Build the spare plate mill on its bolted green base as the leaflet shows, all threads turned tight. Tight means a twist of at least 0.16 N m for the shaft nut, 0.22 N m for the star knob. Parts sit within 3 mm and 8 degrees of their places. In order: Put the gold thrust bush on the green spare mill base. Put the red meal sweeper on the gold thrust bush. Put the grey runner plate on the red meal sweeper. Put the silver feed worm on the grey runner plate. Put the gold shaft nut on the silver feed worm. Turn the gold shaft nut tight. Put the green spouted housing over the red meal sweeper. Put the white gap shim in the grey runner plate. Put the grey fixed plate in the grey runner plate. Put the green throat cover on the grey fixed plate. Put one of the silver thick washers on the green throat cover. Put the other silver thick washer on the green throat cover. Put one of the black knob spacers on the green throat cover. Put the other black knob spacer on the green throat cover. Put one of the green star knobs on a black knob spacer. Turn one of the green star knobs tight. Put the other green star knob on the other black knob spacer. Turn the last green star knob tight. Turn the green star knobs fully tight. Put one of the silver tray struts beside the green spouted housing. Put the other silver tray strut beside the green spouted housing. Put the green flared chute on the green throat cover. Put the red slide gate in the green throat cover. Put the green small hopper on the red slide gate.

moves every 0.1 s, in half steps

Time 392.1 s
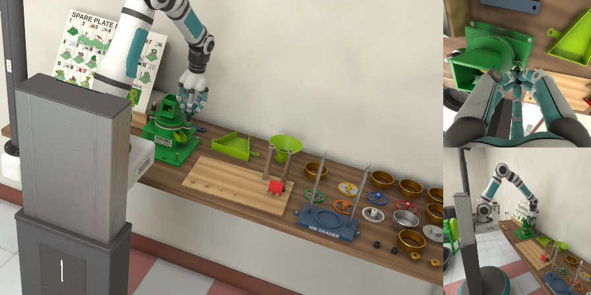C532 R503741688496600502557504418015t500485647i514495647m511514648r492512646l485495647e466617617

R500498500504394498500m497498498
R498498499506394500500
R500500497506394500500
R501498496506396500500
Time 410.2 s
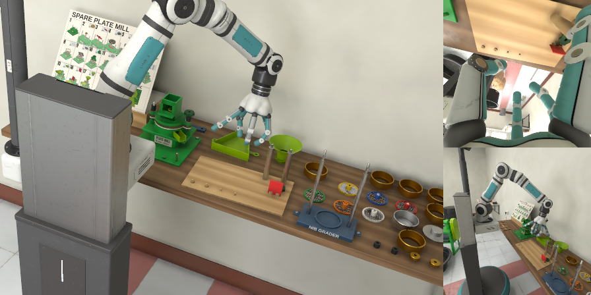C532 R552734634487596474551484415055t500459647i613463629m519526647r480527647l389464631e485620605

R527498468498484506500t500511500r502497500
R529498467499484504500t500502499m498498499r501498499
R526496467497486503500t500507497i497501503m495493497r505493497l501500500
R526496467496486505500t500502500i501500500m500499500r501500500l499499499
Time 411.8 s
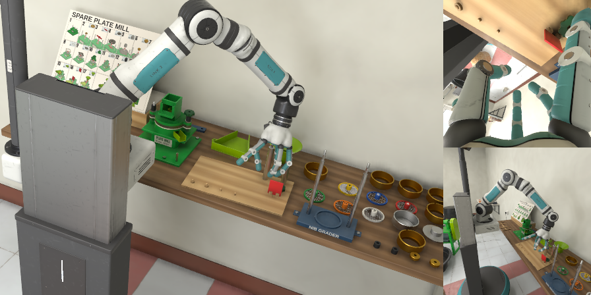C532 R569750614485592464575487435045t500469646i611464631m518525646r482524646l387463629e502631605

R506538490i503499497
R506536490502496501500
R505530491502496501500
R502516494
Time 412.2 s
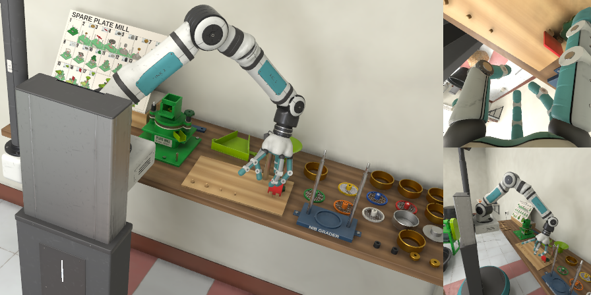C532 R571758613485592464577488438045t500469646i611464631m518525646r482524646l387463629e506635606

hold
R497498497
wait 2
R498498499
R497498500
hold
R496496499
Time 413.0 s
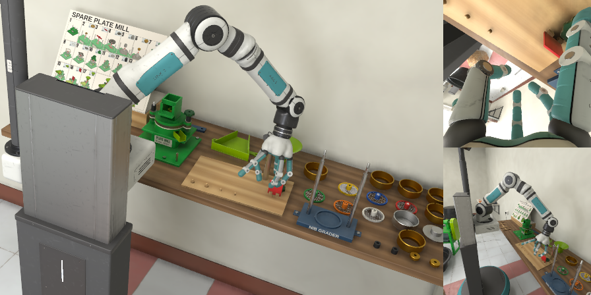C532 R571758613485592464577488438045t500469646i611464631m518525646r482524646l387463629e507636606

hold
hold
hold
R514508483
R529520469
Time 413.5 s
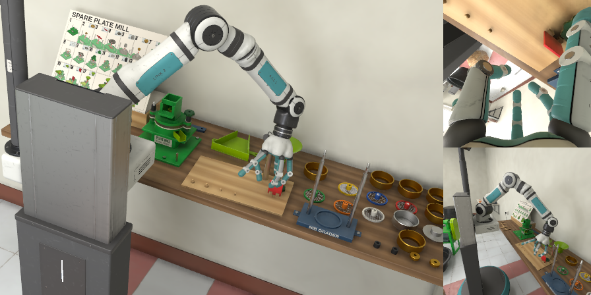C532 R572758612485592464577488438045t500469646i611464631m518525646r482524646l387463629e507636605

R527528468499500502500
R518530479
R506526490498500499500
R500520497
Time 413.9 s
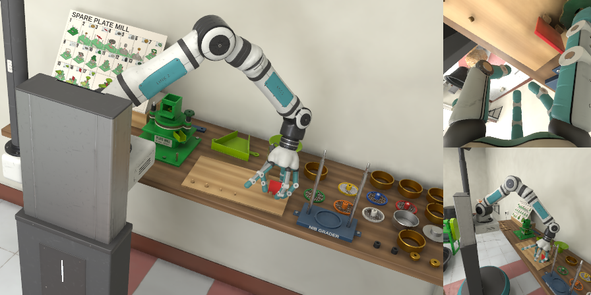C532 R576765607484592463577488438045t500469646i611464631m518525646r482524646l387463629e512641604

R497516500
R494516500
R486508501i501499499
R473504503i502499498
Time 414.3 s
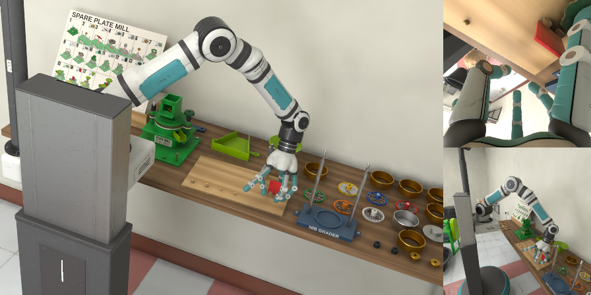C532 R575768607485592464577488438045t500469646i613464630m518525646r482524646l387463629e513642605

R468502507
R465502507i501498498
R465500507i501498499
R466500505
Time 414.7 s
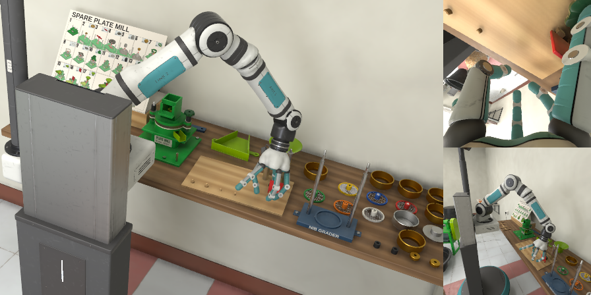C532 R569768609486592464577488437045t500469646i615463627m518525646r482524646l387463629e510639606

R465500504
R466500503i497500502
R469498497i495501504
R469498490
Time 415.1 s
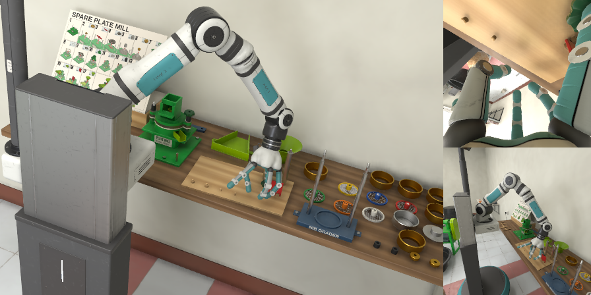C532 R563768609486592464577488437045t500469646i616463626m518525646r482524646l387463629e507636606

R468500485i494501505
R469500484i493501506
R469500484
R472500487
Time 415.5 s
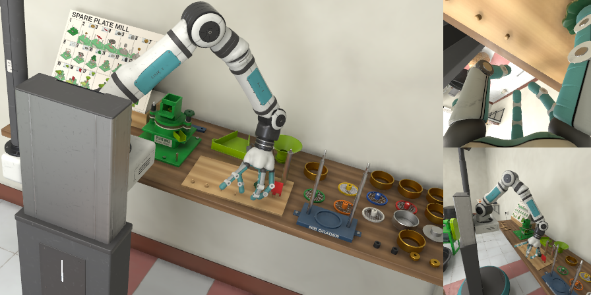C532 R557768607486592464577488437045t500469646i613463628m518525646r482524646l387463629e504633605

R482502490i496500504
hold
hold
Ri496500503
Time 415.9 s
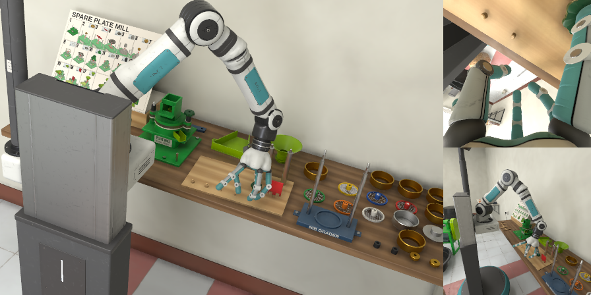C532 R555768606486592465577488437045t500469646i613463629m518525646r482524646l387463629e503632604

R497498497
R497486497
R497470500i497501503
R502454507500498500500i500501501
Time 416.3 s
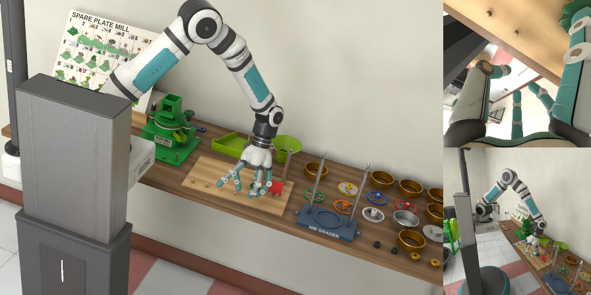C532 R555764606485592464577488438045t500469646i610463631m518525646r482524646l387463629e502631604

R505442515506496500500i502500498
R509430523510494498500i502500498
R511418530513492498500i501500499
R513414535513492498500i504499496
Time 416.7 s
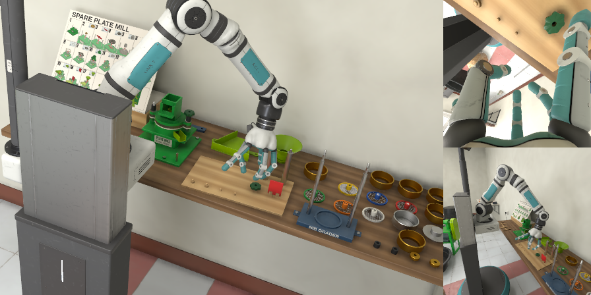C532 R557749612488595470580491441045t500469646i609464632m518525646r482524646l387463629e494624602

R513420535513492498500i504499496
R511438528510494498500
R506458518506496500500i503499498
R502478507503498500500
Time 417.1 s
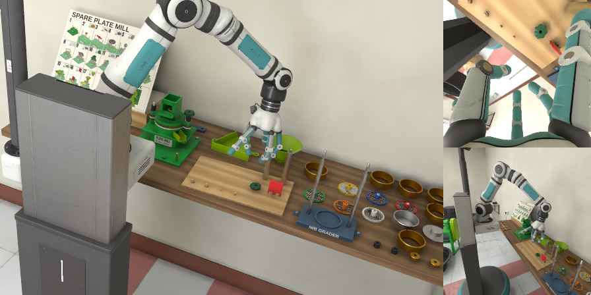C532 R559737618491596475582493444045t500469646i611464631m518525646r482524646l387463629e488620600

Ri503499497
hold
R498500499i501500499
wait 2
Rt500497501i499500501m502502501r498503501l501501501
Rt500483505i493502506m510514505r490514505l507503506
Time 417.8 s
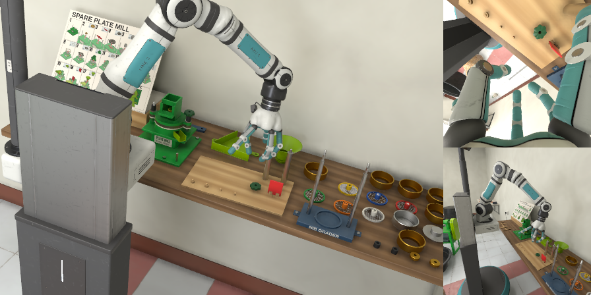C532 R559737618491597476582494444046t500469647i613463629m518525646r482525646l388463629e487620600

Rt500464505i483506513m520528505r479529505l517506512
Rt500451500i477508515m529540500r470541500l523507514
Rt500460496i479507512m524534496r475534496l520506511
Rm517523495r484523495l513504507
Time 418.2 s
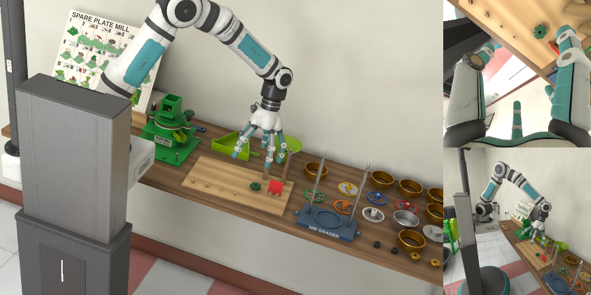C532 R559737618491597475582494444139t500421650i592470644m545562650r455562650l409470643e488620600

Rt500489497l506502503
Rt500494498
Rt500496499m501502499
Rt500502499i498500500m500500499r500500499l502501500
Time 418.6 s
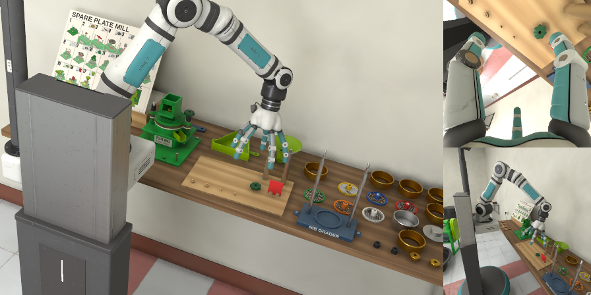C532 R559737618491597475582494444158t500409647i586472646m553572647r448573647l414472646e488620600

R500500503501500498500t500511500i495502500m498497499r502497499l505502500
R500502506t500513500i492503500m496494500r504494499l508503500
R502502507503498500500t500511500i491503500m494492500r505492500l509503500
R503502508504496498500t500507500i490503500m494492500r506492500l510503500
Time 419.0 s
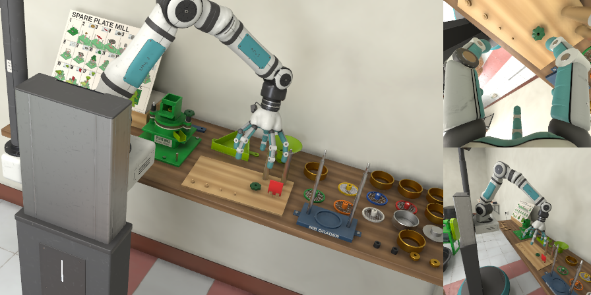C532 R560737619491597476583494444145t500422647i578475647m548566647r452566647l423475647e488620600

R503504508504498498500t500506500i490503500m494491500r506491500l510503500
R501504508504498498500t500504500i490503500m494491500r507491500l510503500
R502502510504498498500t500504500i489503500m493491500r507491500l510503500
R502502510504498498500t500505500i489504500m493491500r507491500l511503500
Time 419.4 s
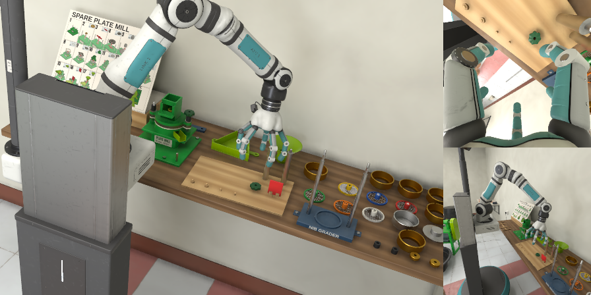C532 R561738621493598479584494446123t500429647i565479647m541556647r460556647l435479647e488620600

R501502508503498500500t500506500i489504500m493491500r507491500l511504500
R502502507503498500500t500507500i489504500m493491500r507490500l511504500
R503502508504498498500t500508500i489504500m493490500r507490500l511504500
R503504508504498498500t500509500i489504500m493490500r507490500l511504500
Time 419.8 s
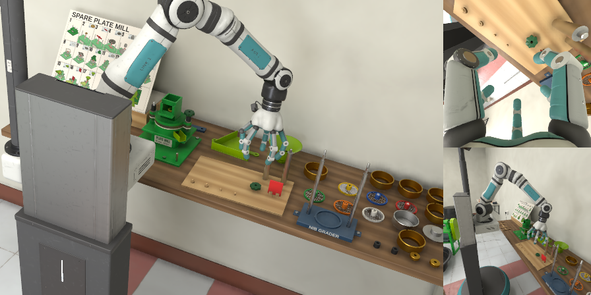C532 R562739623494598481584495447100t500437647i552483647m533545647r468545647l447483647e489621601

R501504508504496498500t500509500i489503500m493490500r507490500l511504500
R501504508t500509500i488503500m493490500r507490500l512504500
R502504507503498500500t500509500i488503500m493490500r507490500l512503500
R502506507503498500500t500510500i488504500m493490500r507490500l512503500
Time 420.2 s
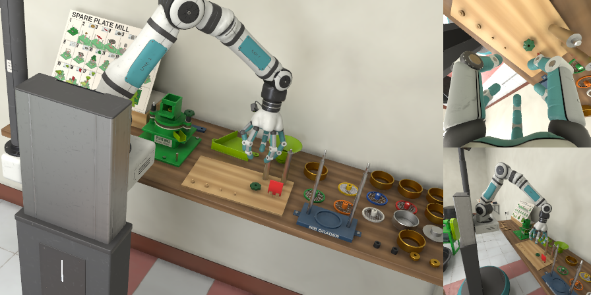C532 R563741625495598483585496448074t500448647i539487647m524533647r476533647l461487647e489621601

R502506507504498498500t500511500i490504500m494491500r506491500l510503500
R502506507504498498500t500511500i495502500m497496500r503496500l505502500
R500506506t500511500i496501500m497497500r502497500l504502500
R500508506503498500500t500511500l502501500
